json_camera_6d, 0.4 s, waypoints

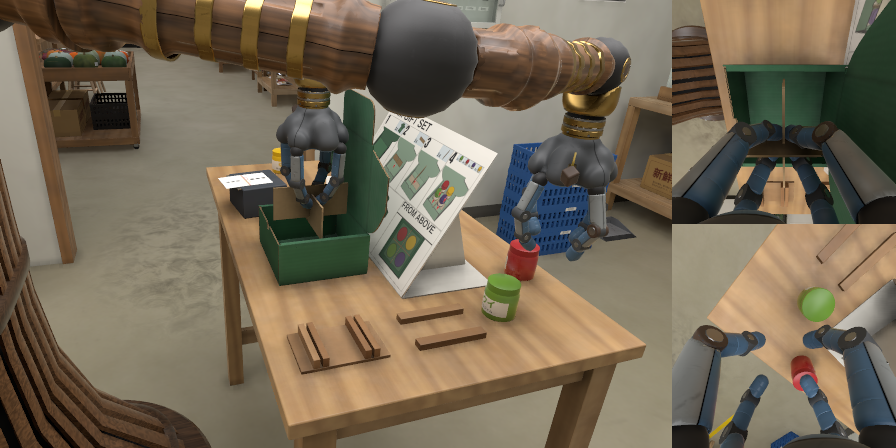R 371 23 866, -5 90 42, -31 -42 85, 75, tips 0 -47 179, 47 0 179, 0 47 179, -47 0 179. L -49 -51 992, -5 90 42, 44 -36 82, 6, tips 0 13 178, 13 0 178, 0 -13 178, -13 0 178. Base. Camera 505, 4 -91 -42
{"right": {"position": [0.371, 0.023, 0.866], "rotation": [-0.949, 0.090, -0.303, -0.312, -0.418, 0.853], "gripper": 0.075, "thumb": [0.000, -0.047, 0.179], "index": [0.047, 0.000, 0.179], "middle": [0.000, 0.047, 0.179], "ring": [-0.047, 0.000, 0.179]}, "left": {"position": [-0.049, -0.051, 0.992], "rotation": [-0.895, -0.226, 0.384, 0.443, -0.362, 0.821], "gripper": 0.006, "thumb": [0.000, 0.013, 0.178], "index": [0.013, 0.000, 0.178], "middle": [0.000, -0.013, 0.178], "ring": [-0.013, 0.000, 0.178]}, "base": [0.000, 0.000, 0.000]}

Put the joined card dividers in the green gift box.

{"right": {"position": [0.372, -0.006, 0.950], "rotation": [-0.949, 0.095, -0.301, -0.313, -0.411, 0.857], "gripper": 0.075, "thumb": [0.000, -0.046, 0.179], "index": [0.047, 0.000, 0.179], "middle": [0.000, 0.047, 0.179], "ring": [-0.046, 0.000, 0.179]}, "left": {"position": [-0.051, -0.003, 1.016], "rotation": [-0.896, -0.221, 0.385, 0.442, -0.363, 0.820], "gripper": 0.000, "thumb": [0.000, 0.002, 0.172], "index": [0.000, 0.002, 0.170], "middle": [-0.001, -0.001, 0.171], "ring": [0.000, 0.000, 0.170]}, "base": [0.000, 0.000, 0.000]}
